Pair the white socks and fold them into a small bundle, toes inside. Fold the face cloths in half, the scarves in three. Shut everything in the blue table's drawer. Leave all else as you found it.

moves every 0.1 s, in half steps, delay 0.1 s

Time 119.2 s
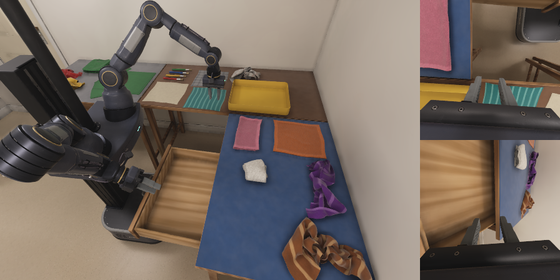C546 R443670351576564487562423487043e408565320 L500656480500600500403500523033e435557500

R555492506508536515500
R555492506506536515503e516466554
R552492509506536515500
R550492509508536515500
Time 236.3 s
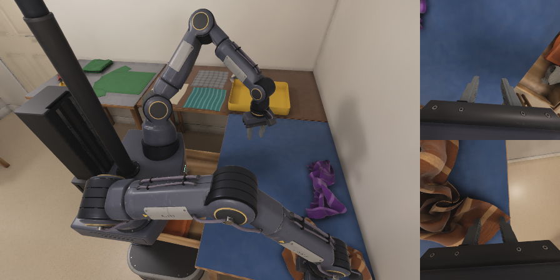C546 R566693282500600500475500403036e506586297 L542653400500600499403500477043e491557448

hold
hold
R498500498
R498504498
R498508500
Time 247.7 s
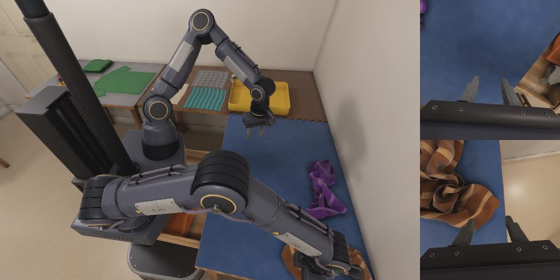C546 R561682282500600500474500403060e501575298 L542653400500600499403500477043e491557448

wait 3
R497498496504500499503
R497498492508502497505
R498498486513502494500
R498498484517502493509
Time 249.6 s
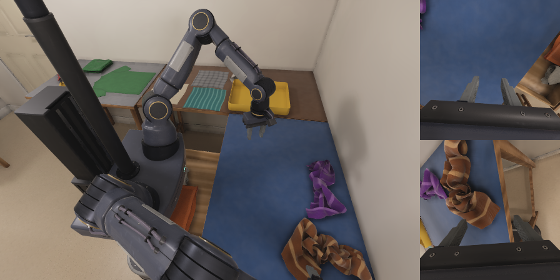C546 R562681273523579557472562427092e490587261 L542653400500600499403500477043e491557448

R502502502525504490500
R503512504519504493500
R503528508512502496500
R503540508
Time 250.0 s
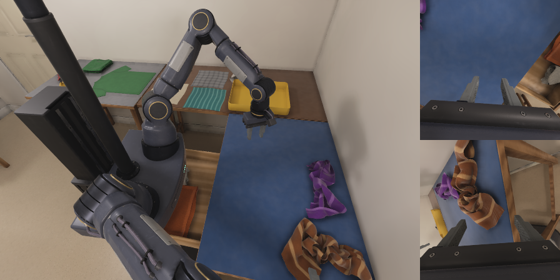C546 R563682273530567568473574439095e489595256 L542653400500600499403500477043e491557448

R503544508
R501548506
R499546506
R499546506
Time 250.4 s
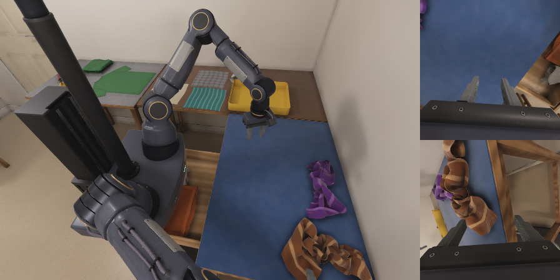C546 R564692275529566569474575439095e491604256 L542653400500600499403500477043e491557448

R499538506
R499534506
R499524504
R498518502
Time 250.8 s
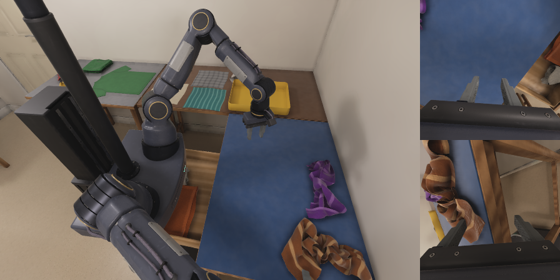C546 R564700276530566569474575439095e492610256 L542653400500600499403500477043e491557448

R498508502
hold
hold
hold
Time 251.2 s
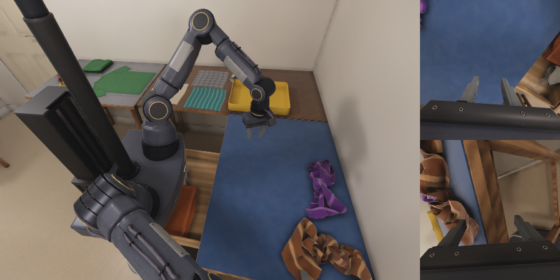C546 R564702276530566569474575439095e492611256 L542653400500600499403500477043e491557448

hold
hold
R498498502
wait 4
R500500500
R500502500
R498504500
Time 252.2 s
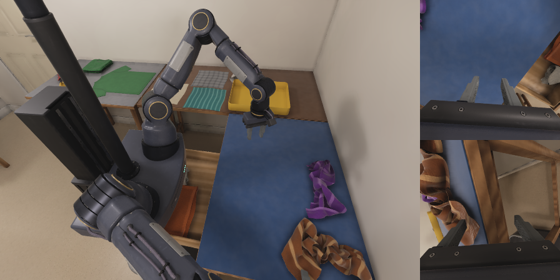C546 R564703276530566569474575439095e492611257 L542653400500600499403500477043e491557448

R496504501
R498504500
R498504500
R498504502
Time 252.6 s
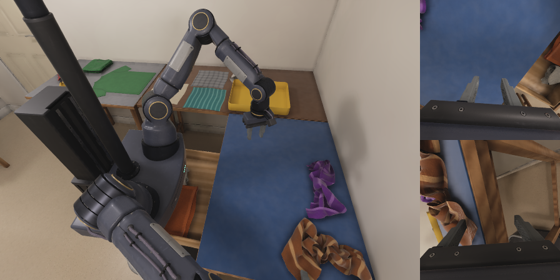C546 R564704276530566569474575439095e492612257 L542653400500600499403500477043e491557448

R498502500
R498498500
hold
hold
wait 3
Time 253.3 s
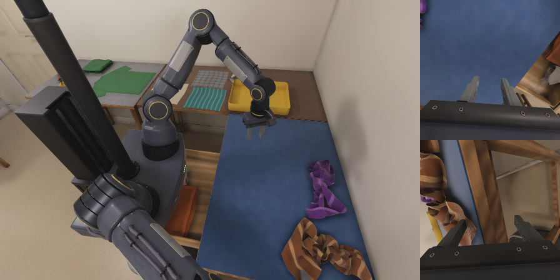C546 R564704276530566569474575439096e492612257 L542653400500600499403500477043e491557448

hold
R498500500
hold
R498500498
R495500495
R495500491
R494500487
R494500485
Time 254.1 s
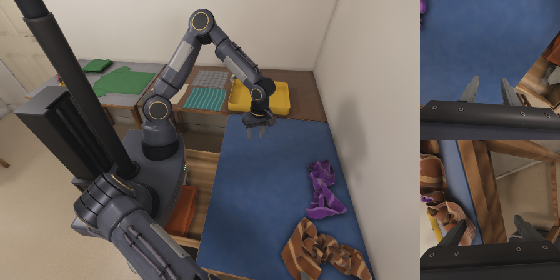C546 R563704274530566569474575440096e492613256 L542653400500600499403500477043e491557448

R491500483
R491500483
R493500481
R493500483
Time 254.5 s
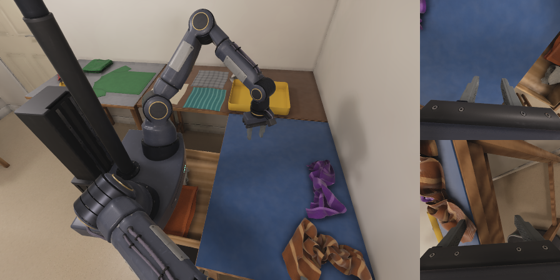C546 R562704271530566569474575440096e491614255 L542653400500600499403500477043e491557448

R493500483
R491500483
R491500483
R494500489
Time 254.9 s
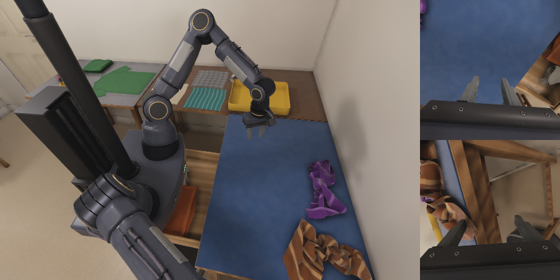C546 R561704267530566569474575440096e490615254 L542653400500600499403500477043e491557448

R497500492
R497500496
hold
hold
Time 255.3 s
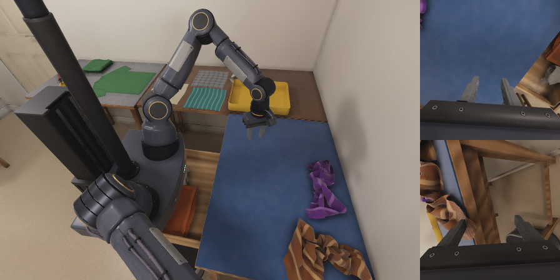C546 R561704266530566569474575440096e489616254 L542653400500600499403500477043e491557448

hold
R498500500500502500487
R498498502500502500474
R499496504
R499496504498500500467
R498500502
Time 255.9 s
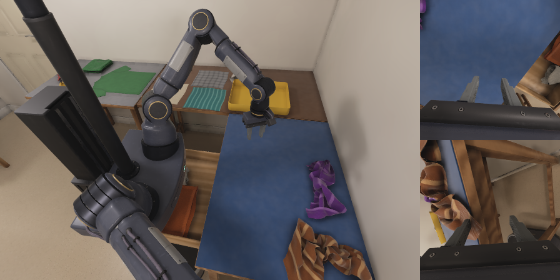C546 R562701268531564570475577441064e489614254 L541653400500600499403500477043e491557448

R496506501494500503480
R497502505
R496506501494500503483
R496502503494500503500
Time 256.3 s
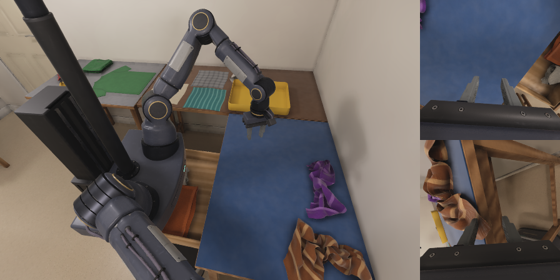C546 R563699270531564571475577441037e490612254 L542653400500600499403500477043e492557448

R496504501494502503484
R496498503494500503500
R496500499494500503486
R496494501
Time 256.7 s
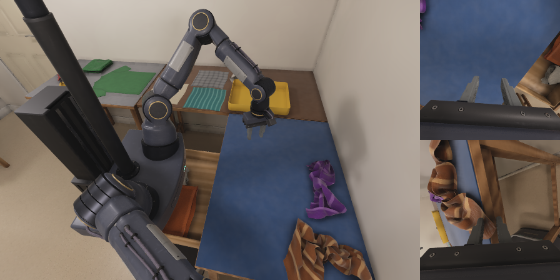C546 R563696271531564570475577441014e490609254 L542653400500600499403500477043e492557448

R493496497494500503493
R496490499496500503494
R498490502
R499490504
